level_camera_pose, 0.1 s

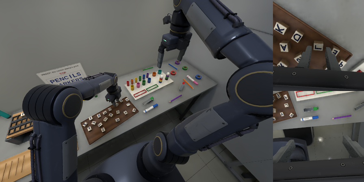R 156 271 413, 0 100 0, 89 0 46, 110. L -144 596 404, 0 100 0, 42 0 91, 31. Base. Camera 648, 0 76 65, 100 0 0
R539568353500600500589500546110 L464649351500600500542500591031 B500500500

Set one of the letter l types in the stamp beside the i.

L464651351
